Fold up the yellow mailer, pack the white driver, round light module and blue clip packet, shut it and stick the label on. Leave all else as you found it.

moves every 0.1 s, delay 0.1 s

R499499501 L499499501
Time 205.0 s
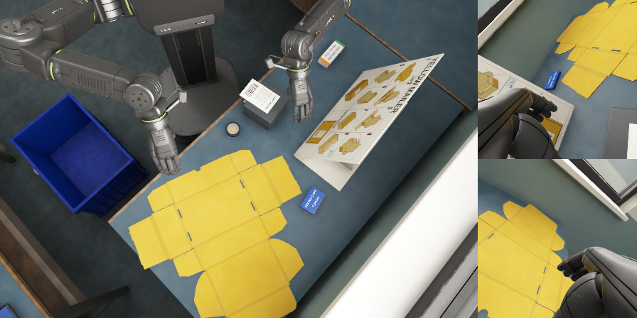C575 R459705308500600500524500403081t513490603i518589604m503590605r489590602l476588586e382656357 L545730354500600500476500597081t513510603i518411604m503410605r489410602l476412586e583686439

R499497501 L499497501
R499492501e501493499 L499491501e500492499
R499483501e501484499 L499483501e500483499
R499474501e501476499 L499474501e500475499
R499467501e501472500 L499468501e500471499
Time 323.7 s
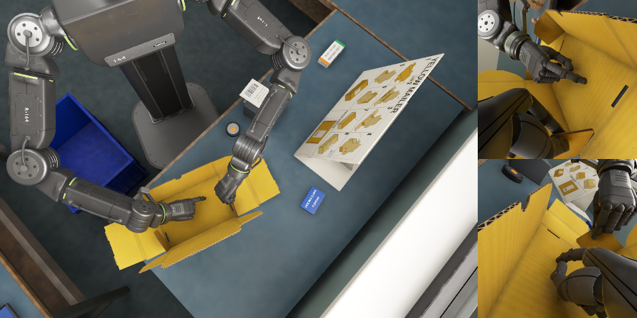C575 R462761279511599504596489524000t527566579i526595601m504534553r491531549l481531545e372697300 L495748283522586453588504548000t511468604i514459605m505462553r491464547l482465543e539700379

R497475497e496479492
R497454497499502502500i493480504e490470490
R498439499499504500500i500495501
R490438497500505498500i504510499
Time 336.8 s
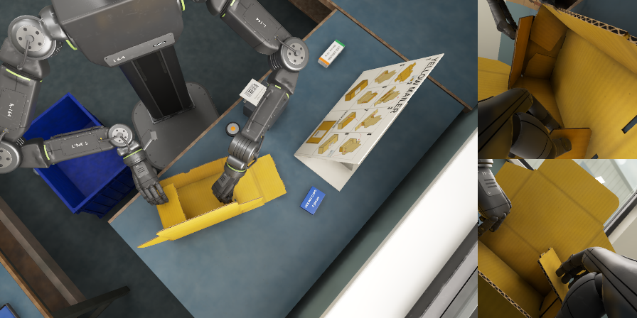C575 R444740288529585457539448424072t510493604i516578605m503576605r490572603l477573592e349701309 L493750284523585453587503548000t513469604i514459605m505462553r491464547l482465543e538702379

R502501498t503516503i501490500
Rt503517503i501489500m500497500
Rt503518503m500496500
Rt504519503i501488500
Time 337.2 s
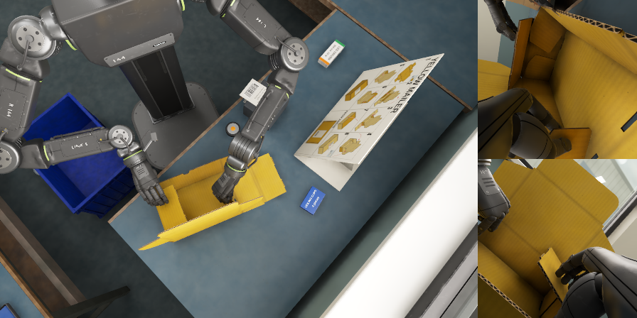C575 R445739287529586457539448424069t509494604i516577605m503574605r490571603l477572592e349701309 L493750284523585453587503548000t513469604i514459605m505462553r491464547l482465543e538702379

Rt504520503
Rt504522503i501488501m501496500
Rt504524502i501487500m501495499r500499500l500499500
hold
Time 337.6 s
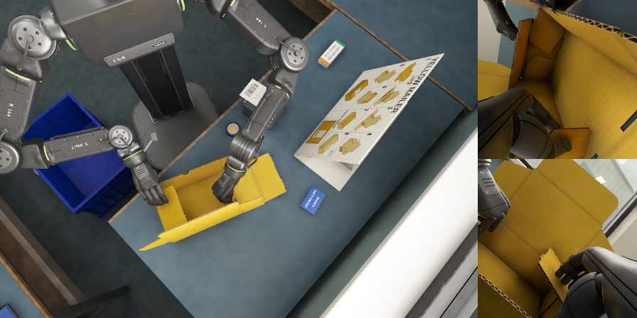C575 R445739287529585457539448424067t508495604i516576605m503574605r490571603l477572592e350701309 L493750284523585453587503548000t513469604i514459605m505462553r491464547l482465543e538702379

R500502500501499498500m500496500l500501500
R495501499500498491500t504511501i501495501m500502501r500505500l500505499
R492501499500499488500t504501500i501504501m500508501r500510500l500509498
R491500498499503490500t505496499i501507500m500509500r500512499l500509497
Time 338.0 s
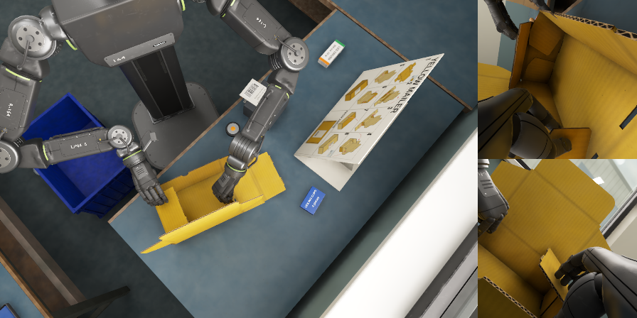C575 R444739287532584457538447424060t508501605i516574605m503572605r490571603l477573592e348700309 L494750284523585453587503548000t513469604i514459605m505462553r491464547l482465543e538702379

R494500497499506495500i501508499
R498500495500506499500i501506499l500503499
R501500493
R503499492502502501500
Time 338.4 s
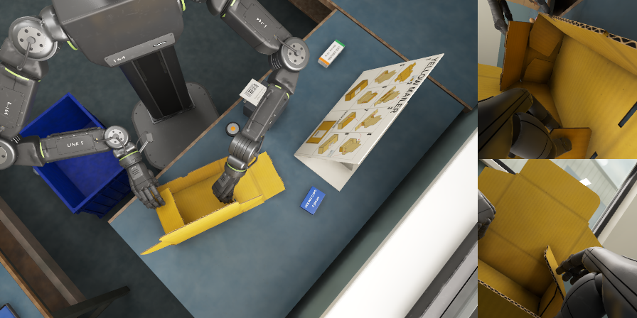C575 R443739286538581454530443424072t513497605i518583605m503581605r490582602l477580590e346702312 L494750284523585453587503548000t514469604i514459605m505462553r491464547l482465543e538702380

R503499492e505496494
R503499492t500501500i500499500
R503499492501500501500
R503500493502499502500t500503500i500498500 Lt502476490i506527484
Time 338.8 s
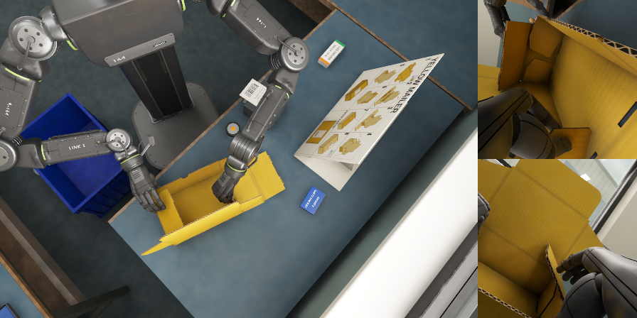C575 R443739284536582455529444422075t513495604i518584605m503581605r490582602l476582589e347701310 L493750284523585453587503548000t514469604i514459605m505462553r491464547l482465543e538702379

R504501495504497503500t500503501
R504501496506494504500i500498501
R505502498508492505500t500503501
R504502498507491505500
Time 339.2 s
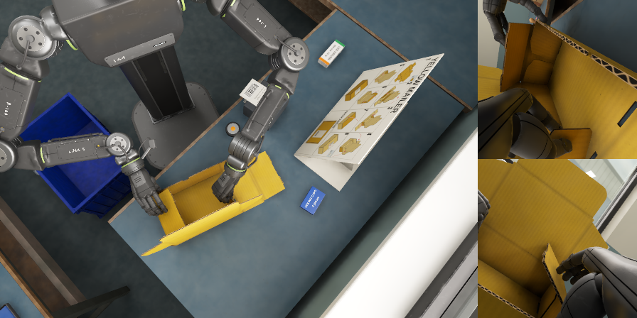C575 R445739282535584459533448421074t512496604i517582605m503581605r490582602l476582589e347699309 L493750284523585453587503548000t513470604i515460604m505462553r491464547l482465543e538702379

R503502499505493504500i501499500
R502501499503496502500i501499500
Rt501503500
hold
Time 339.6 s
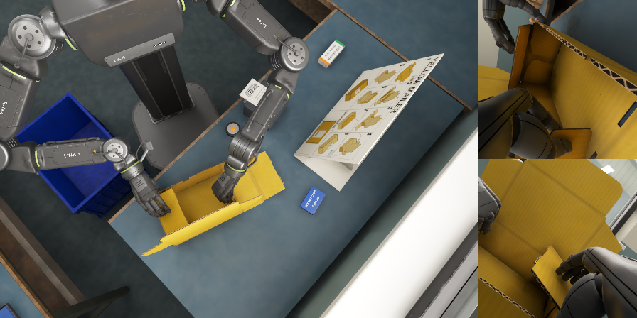C575 R446740281534588468541455421073t512496604i517581605m503581605r490582602l476582589e347696308 L493750284523585453587503548000t513470605i515460604m505462553r491464547l482465543e538702379

hold
hold
R501502497505499503500t501502501i501501500m500502500r500501500l500502499
R502503494509498507500t501496500i501507499m500508500r500507500l500506497
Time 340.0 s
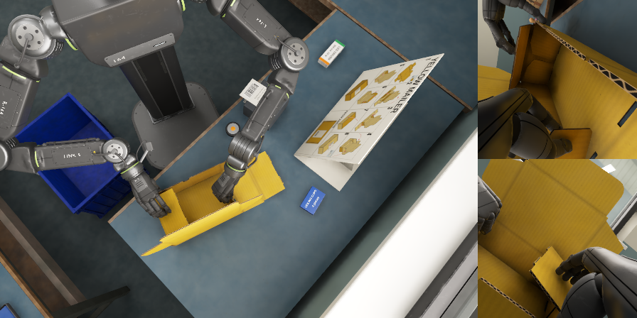C575 R446740281534589469542456421072t512497604i517581605m503581605r490582602l476582589e347696308 L493750284523585453587503548000t513470605i515460604m505462553r491464547l482465543e538702379

R504504493511499509500t501494499i501509498m500508500r500508500
R503505494509500510500t500493499i501508498m500506500r500505500
R500505499505498510500t500495498i501505498m500503500r500502500l500502499
R495504503500495509500t500498499i500501500
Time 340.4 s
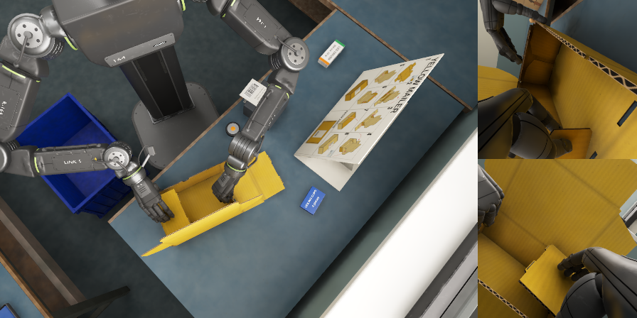C575 R447741280526594479546469417081t513490603i519591604m503590605r490590602l476587586e349693305 L493750284523585453587503548000t513470605i515460604m505462553r491464547l482465543e538702379

R492504506498492509500i499498501m500500501
R490504507497491509500t499500501e496490499
R491503506497487510500m500495502
R492501504499482510500m501493502
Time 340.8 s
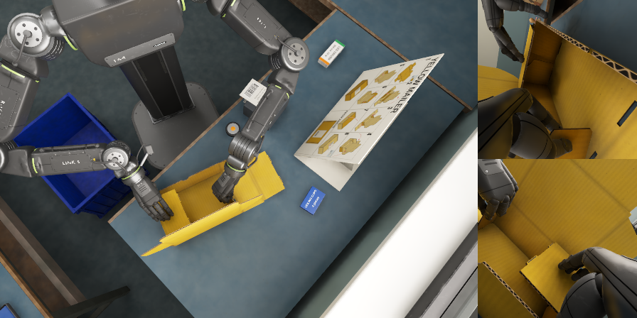C575 R444742281518596478556472422081t513489603i518591604m503595604r490590602l476588586e349691304 L493750284523585453587503548000t514470604i515460604m505462553r491464547l482465543e538702379

R494500499501479510500i500497501m501492501
R496499495503477508500m501491501
R497499493505476507500m501491501
R498498492505476507500m501492501
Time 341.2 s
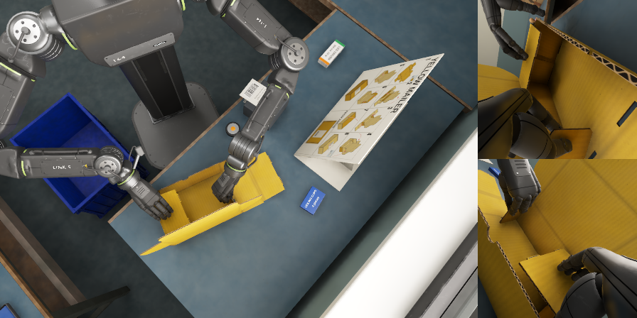C575 R442742281512598482576479438081t512489603i518588604m503592604r490590602l476588586e346685304 L493750284523585453587503548000t513470604i515460604m505462553r491464547l482465543e538702379

R499498491504478505500i500501500
R501498491503479503500m501495501 Lt501475489i505525485
R501499491502480502500e508476492
R502499490502480502500m500499501
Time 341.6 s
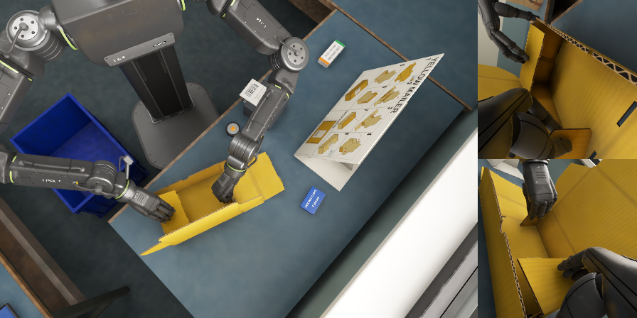C575 R442741278511599489590486459081t512489603i518589604m504586605r490590602l476588586e346678302 L493750284523585453587503548000t513470604i515460604m505462553r491464547l482465543e538702379

R502500490502480502500m500500501
R502499490501481502500m500501501
R502499490501482501500m500501501
R503499490500483500500m499502500
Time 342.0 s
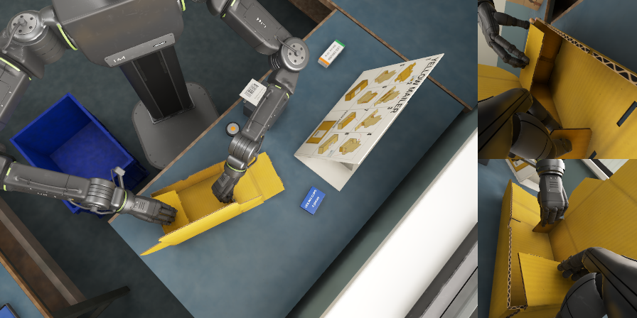C575 R443741275511599493598488481081t512489603i518589604m504587606r490590602l476588586e350669299 L493750284523585453587503548000t513470604i515460605m505462553r491464547l482465543e538702379

R504500491500483499500
R504501492500483499500m499502500
R504501493501482499500
R504501493501482498500m500501500
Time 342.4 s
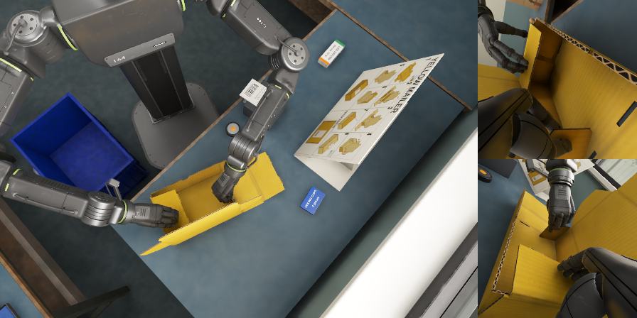C575 R444741271512599496599488501081t512489603i518589604m503589606r490590602l476588586e353670298 L493750284523585453587503548000t513470604i515460605m505462553r491464547l482465543e538702380

R505500492500481498500
R506500492498480498500m500500499
R506500492498479498500
R506500492498480498500e522510495
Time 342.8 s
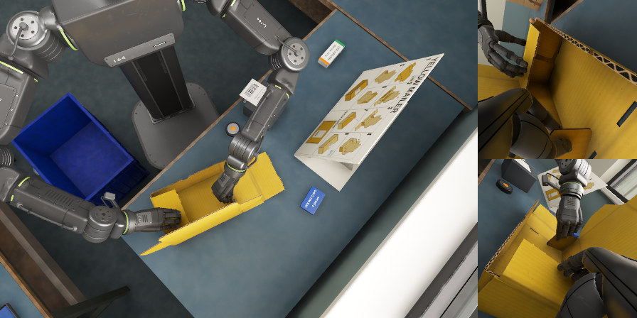C575 R446741269515599498596486523081t512489603i518589604m503590605r490590602l476588586e356677298 L493750284523585453587503548000t513470604i515460605m505462553r491464547l482465543e538702380

R504500495498486499500
R503500498499493499500
R501500500
hold
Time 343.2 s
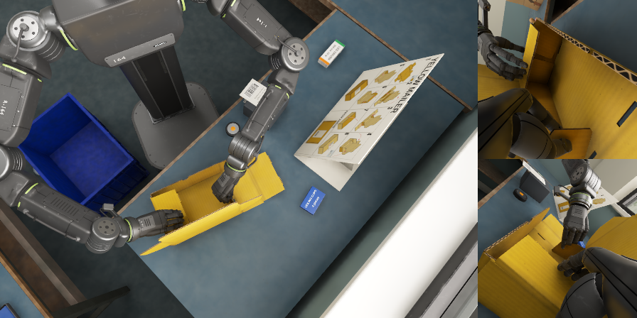C575 R447741267517599499591484538081t512489603i518589604m503590605r490590602l476588586e361680296 L493750284523585453587503548000t513470604i515460605m505462553r491464547l482465543e538702380

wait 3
R499500500
R499500499i500501500m500500501
hold
hold
Rm500499500
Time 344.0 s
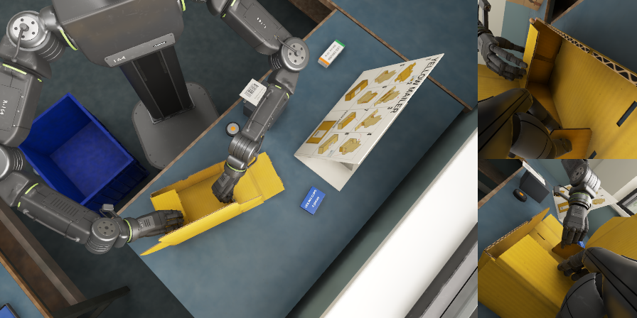C575 R447741266517599500591484538081t512489603i518589604m503591606r490590602l476588586e362680296 L493750284523585453587503548000t513470604i515460605m505462553r491464547l482465543e538702380

hold
Rm500498500
R500501501499500499500t500508502i500497501m500496500r500496500l500498501 Lt503470484i507529480
R501502501499500494500t500510502i500495501m500494500r500494500l500497502 Lt505460474i509537468
R501503501498500489500t500509501i500495501r500494500 Lt505459472i510539465
R502503502497500488500t500506500i500496500m500495500r500494500
R503502503496500491500t500504500m500495500r500494500l500497502 Lt505461474i511540463
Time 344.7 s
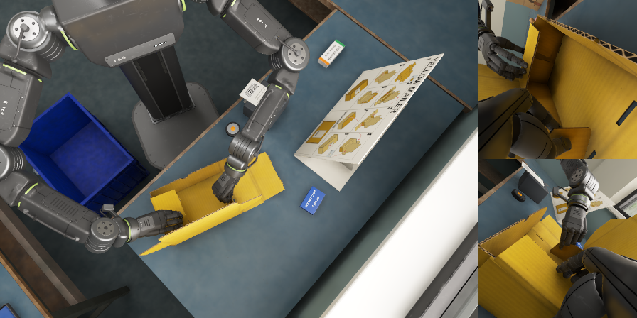C575 R448742267522597499590480538074t513498605i518584606m504585605r490585602l476585587e360682297 L493751284523585453587504548000t513468604i514459605m505462553r491464547l482465543e538702380

R503501503495500495500t500505500i500500499m500495500r500494500l500496502
R502503503494500497500t500505500i500502499m500495500r500494500
R502506503493500498500t500505500m500495500r500494500l500497501 L500502500
R501509503493501498500t500505500i500503498m500495500r500494500l500497501 L500501500t504464476i511543462
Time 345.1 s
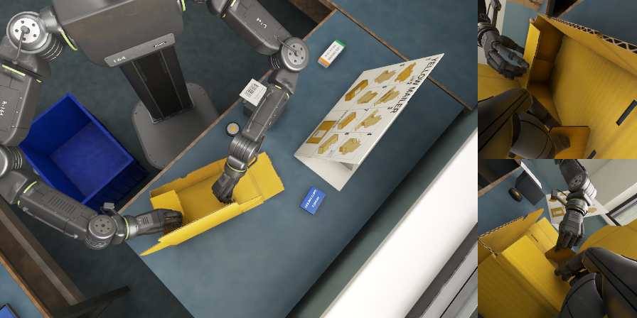C575 R449742267530595493588474539064t513503605i518580607m504580605r490578602l476582589e358684299 L493751284523585453587504548000t514466603i514457605m505462553r491464547l482465543e538702380

R500513503492501500500t500505500i500508498m500495500r500494500 L500500500
R499517502491502503500t500504500i500507498m500495500r500495500l500495502 L500499499
R499520501491502507500t500504500r500495500l501490502 L500498499
R499522500491503510500t500504500m501494502r500495500e508490495 L499498498
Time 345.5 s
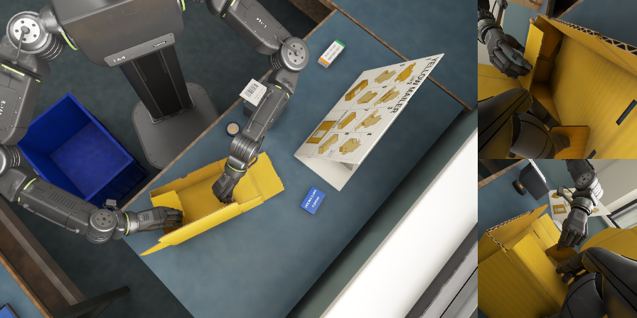C575 R449744267532593485588476541060t513509605i517585605m503577604r490570602l476578590e356685299 L494750284523585453587504548000t514466603i514457605m505462553r491464547l482465543e538702379

R498524499492504512500t500504500m501493503r500495500 L499497498
R497527498492504513500t500499500l500496500 L499497497
R496528497493504513500l500496500
R500502497501500500500 L500502497i511543461
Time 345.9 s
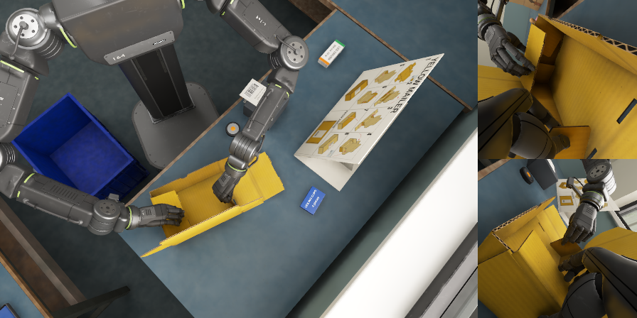C575 R449744268527593474591485539061t512510605i517589604m502579601r489569601l477569592e356681298 L494750284523585453587503548000t513466603i514457605m505462553r491464547l482465543e538701379

R500502496502499499500l500496500
Rr501495500l500496500
Rt500499500r500495500
Rl500496500 L501501501
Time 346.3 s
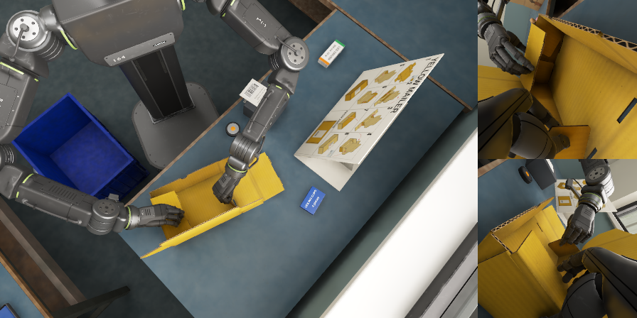C575 R449744267529592474590483540061t512509605i517588605m503577604r490564602l477563592e355682299 L494750283522585453588504548000t513466603i514457605m505462553r491464547l482465543e538702379

Rr500496500l500496500
Rr500495500l500496500
Rl500495500 Lt503468481i510541466
Rr500495500l500495500 L501500499t501484493i504522489
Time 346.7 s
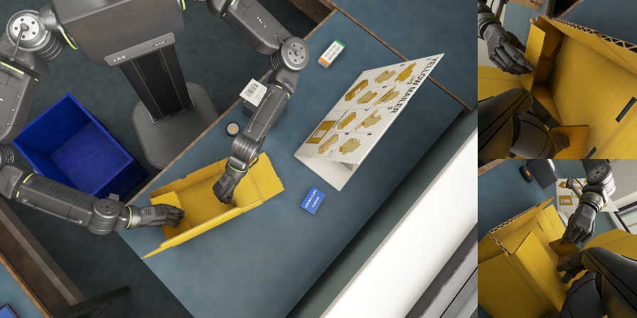C575 R449744267528592473590484540062t512507605i517587605m503576604r490561602l477559592e355681299 L494750284522585453588504548000t513466603i514457605m505462553r491464547l482465543e538701379

Rm501495501r500495500l500495500 L504498499t500501500i500499500
Rr500495500l500494500 L507496499
Rt501500500m501495501r500494500l500494500 L510495499t500501500i500498500
Rt501512499i500492502m501497500r500512500l499513502 L511496499i499498500
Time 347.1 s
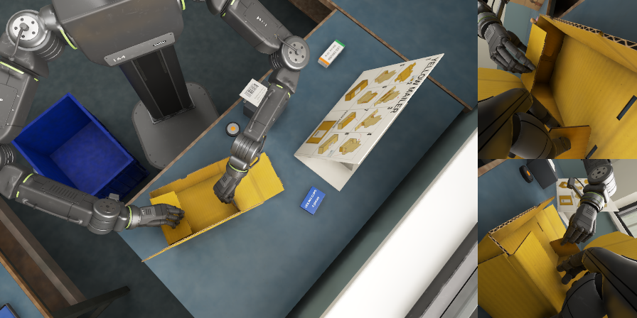C575 R449743267528592473590484540062t512507605i517587605m503575605r490560603l477553592e355681299 L495749284522585453588504548000t513468604i514455606m505462553r491464547l482465543e538701379

Rt502531494i500482503m501492500r500515499l500526499 L510496500t500503500i499497500
Rt504546484i499473502m501486498 L508497501t500510500i499488499m500502503r500500503l500501503
Rt505545482i499473501m501483498 L506496502t500514501i499485500m500501503r500501503
Rt505545480i500471499m501480497r500501500l501502499 L504494503t499510501i499488500m500501506r500502506l500502505
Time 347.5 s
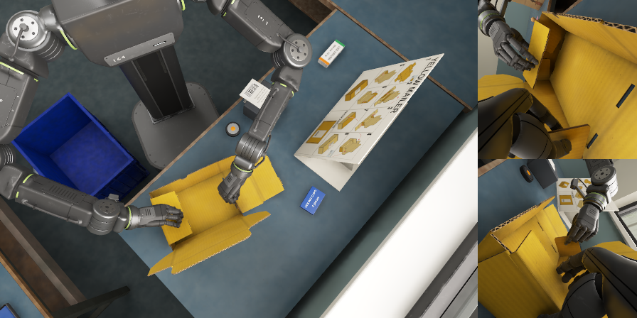C575 R449744267528592473590484540055t512513604i517583606m503577605r489572602l476572592e355681299 L498748283522585453588503548002t513471604i513451605m505463554r491464547l482465543e540699380

Rt505541480i501470498m501478497r500496500l500496500 L502490503m500500505r500500503l500500503
L499480505500498501500m500500505r500500503
Rt504540479i501470497m501478497r500495500l500495500 L497469507500495501500t500501500m500500504r500500502l501500501
L496467507500490504500m500500502r500500502l500500501
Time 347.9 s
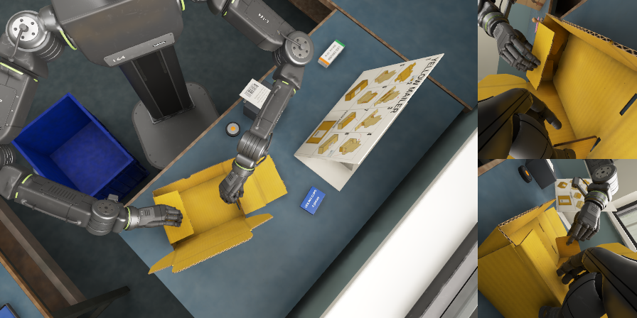C575 R449743267529592473590483539045t514520604i516580606m502575604r489571602l477572592e354681299 L499745284522585453587504548017t512481605i512439605m505464560r492465552l481466548e541698381

L497475505500485506500
L499484503500481508500r500500501l500500501
L500488502500479508500
L499489503500479508500
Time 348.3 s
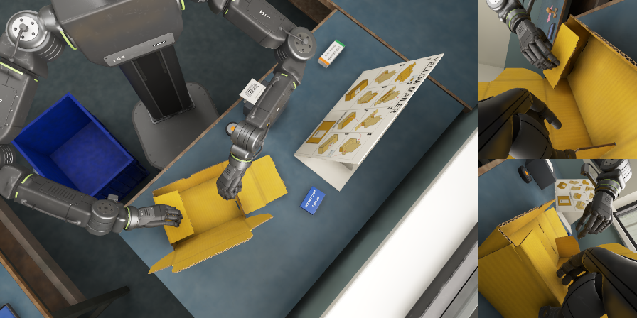C575 R449743267529592473590483540044t514520604i515578605m502574605r489568602l477569592e354681299 L498735286524587457579508561018t512482605i512439605m505464562r492465554l481466549e542697383

L498490503500479509500r500501501
L498491504500479509500
L498491504500478509500
L497492505500478508500
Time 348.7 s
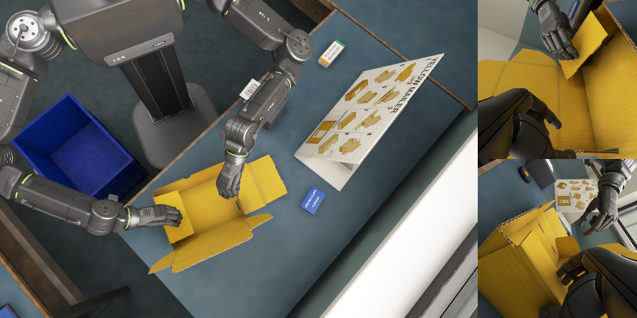C575 R449743267529592474590483540044t514520604i515578605m502574605r489568602l477569592e354681299 L497732287525590463560515578018t512482605i512439605m505464562r492466555l482467549e541701384

L496494507500478508500
L495496507500479508500
L495498508501479508500
L495499508501479508500e490511496
